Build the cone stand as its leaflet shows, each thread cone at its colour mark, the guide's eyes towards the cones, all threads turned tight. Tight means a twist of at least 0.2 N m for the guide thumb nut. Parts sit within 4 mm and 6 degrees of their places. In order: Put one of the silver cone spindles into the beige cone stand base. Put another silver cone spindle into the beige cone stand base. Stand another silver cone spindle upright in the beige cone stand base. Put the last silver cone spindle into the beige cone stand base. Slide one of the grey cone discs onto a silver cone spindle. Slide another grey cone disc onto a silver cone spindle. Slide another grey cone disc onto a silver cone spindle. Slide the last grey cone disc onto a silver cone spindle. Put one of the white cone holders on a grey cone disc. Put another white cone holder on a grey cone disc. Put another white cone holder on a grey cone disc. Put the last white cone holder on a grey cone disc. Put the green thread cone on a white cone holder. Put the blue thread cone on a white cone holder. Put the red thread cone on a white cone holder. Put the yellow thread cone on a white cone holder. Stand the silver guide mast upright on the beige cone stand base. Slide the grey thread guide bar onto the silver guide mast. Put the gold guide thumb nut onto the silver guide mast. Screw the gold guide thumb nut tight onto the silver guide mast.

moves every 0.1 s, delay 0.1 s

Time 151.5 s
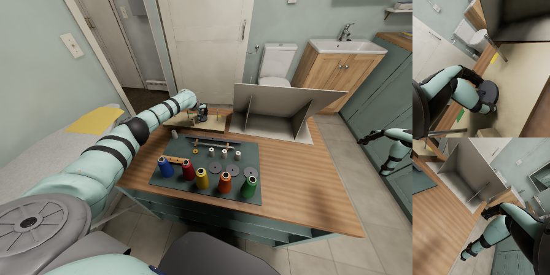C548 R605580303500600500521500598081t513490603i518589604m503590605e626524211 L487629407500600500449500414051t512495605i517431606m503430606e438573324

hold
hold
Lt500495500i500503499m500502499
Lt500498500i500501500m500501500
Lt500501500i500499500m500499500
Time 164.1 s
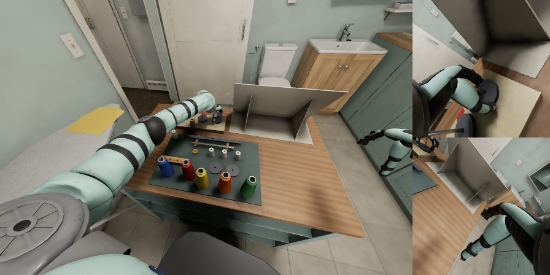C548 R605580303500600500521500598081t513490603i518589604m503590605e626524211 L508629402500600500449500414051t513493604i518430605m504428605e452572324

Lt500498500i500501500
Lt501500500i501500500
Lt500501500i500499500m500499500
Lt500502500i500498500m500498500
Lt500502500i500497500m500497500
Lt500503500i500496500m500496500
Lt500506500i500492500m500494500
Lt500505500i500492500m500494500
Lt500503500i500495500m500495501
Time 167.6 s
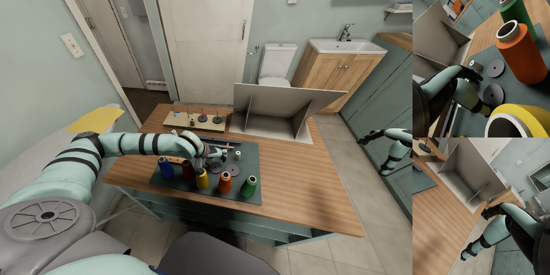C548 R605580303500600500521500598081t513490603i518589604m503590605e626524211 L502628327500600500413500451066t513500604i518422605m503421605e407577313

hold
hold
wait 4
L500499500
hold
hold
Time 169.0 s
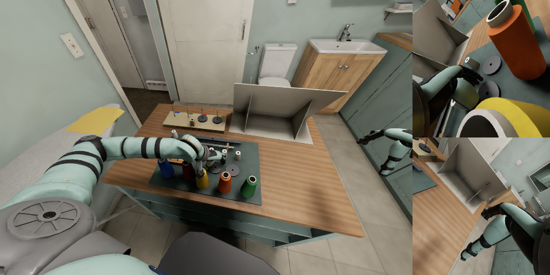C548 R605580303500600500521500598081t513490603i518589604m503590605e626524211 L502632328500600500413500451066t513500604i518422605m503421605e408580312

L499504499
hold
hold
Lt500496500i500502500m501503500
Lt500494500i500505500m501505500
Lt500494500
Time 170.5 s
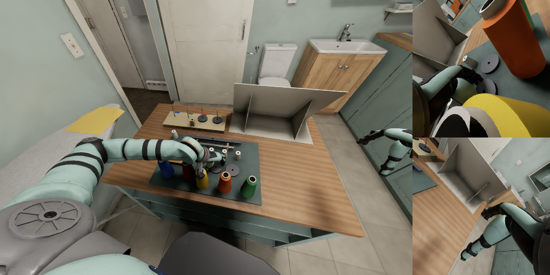C548 R605580303500600500521500598081t513490603i518589604m503590605e626524211 L502634328500600500413500451051t513491605i518428605m503426605e408580312

Lt501490499
hold
hold
L498484501
L497468504500499500500e497477509
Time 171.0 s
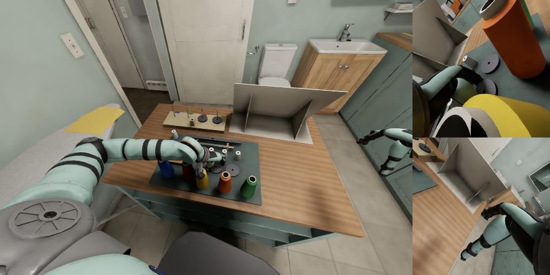C548 R605580303500600500521500598081t513490603i518589604m503590605e626524211 L502631328500600500413500451051t513491605i518428606m503427605e407579312

L493460514500497500500
L488460526500494500500
L484468537500491500500
L481479543500490500500
L479485546500490500500
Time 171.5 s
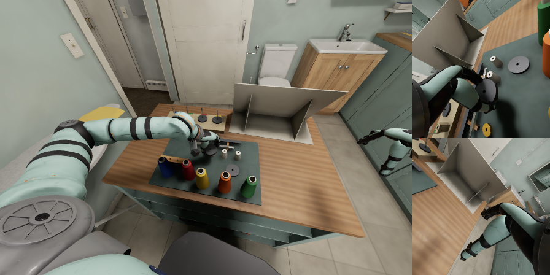C548 R605580303500600500521500598081t513490603i518589604m503590605e626524211 L495613344500600500420500440051t513491605i518429606m503427605e403564315

L478487547500489500500
L479487548501489500500
L479487547501489500500
L479487547501489500500
L479488547501489500500
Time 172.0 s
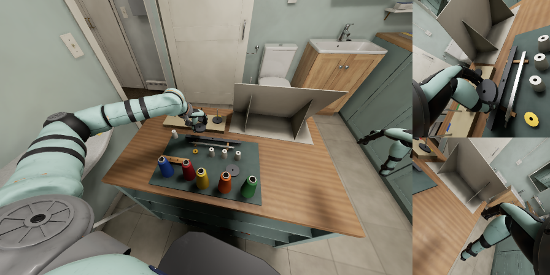C548 R605580303500600500521500598081t513490603i518589604m503590605e626524211 L483607371500600499434500425051t513491605i518429606m503427605e404559316

L479488547501489500500
L479488547501489501500
L479488547501489501500
L479488546501489500500
L480492544501489500500
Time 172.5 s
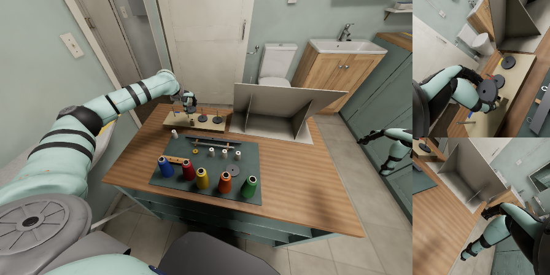C548 R605580303500600500521500598081t513490603i518589604m503590605e626524211 L471601398501600499451499413051t513491605i518429606m503427605e412557321

L482498540501490501500
L488509526501494501500
L494518513502497501500
L498516505502498501500
L499510500
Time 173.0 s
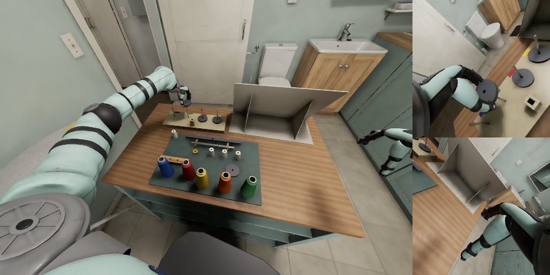C548 R605580303500600500521500598081t513490603i518589604m503590605e626524211 L465606411500600500460500408051t513491605i518429606m503427605e422560324

L500504498
L500501498
hold
hold
L500498499
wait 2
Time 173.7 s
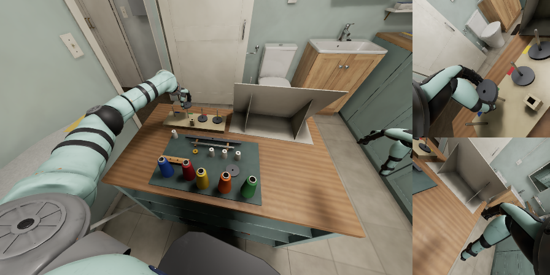C548 R605580303500600500521500598081t513490603i518589604m503590605e626524211 L465608411500600500461500408051t513491605i518429606m503427605e423561324

hold
hold
L500498498
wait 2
L499500497
L498501496
L499502497
L500505498
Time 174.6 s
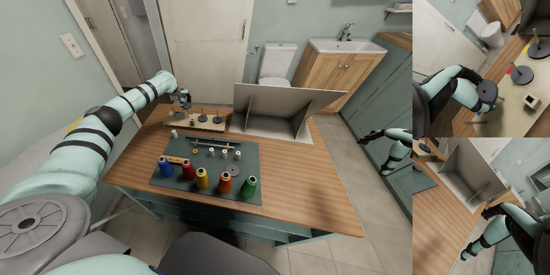C548 R605580303500600500521500598081t513490603i518589604m503590605e626524211 L465609410500600500461500408051t513491605i518429606m503427605e422562323

L500512498
L500519498
L499525499
L499529499
L499527498
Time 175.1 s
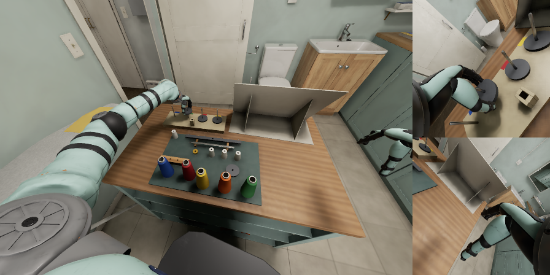C548 R605580303500600500521500598081t513490603i518589604m503590605e626524211 L465621410500600500461500408051t513491605i518429606m503427605e424568323

L499522498
L500514499
L500506499
L499501498
hold
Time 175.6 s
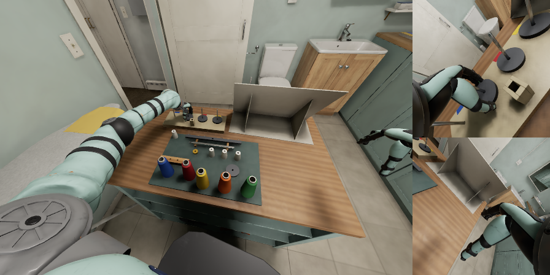C548 R605580303500600500521500598081t513490603i518589604m503590605e626524211 L465629410500600500461500408051t513491605i518429606m503427605e427571323

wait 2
Lt500494500i500504500m500501500
Lt500499500i500500501m500500501
Lt500501500i500499500m500499500
Lt500502500i500499500m500498500
L500499499t500502500i500498500m500497500
Lt500503500i500497500m500497500
Lt500506500i500494500m500494500
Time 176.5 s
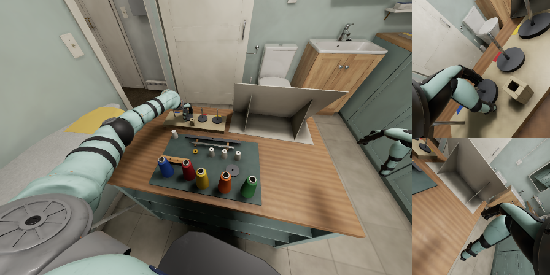C548 R605580303500600500521500598081t513490603i518589604m503590605e626524211 L465629410500600500461500408056t513494605i518426606m503425605e427571323

Li500495499m500493500
Li500498500
Lm501496500
Li500501500
hold
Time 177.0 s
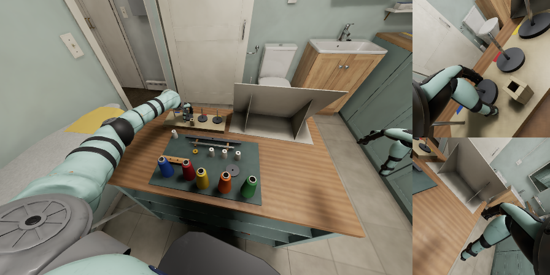C548 R605580303500600500521500598081t513490603i518589604m503590605e626524211 L465629410500600500461500408067t513499605i518421606m504418605e427571323

L500490499
L500475499m500501500
L499460498m500503500
L499450498m499504500e491475503
L503450492499502500500e490474502
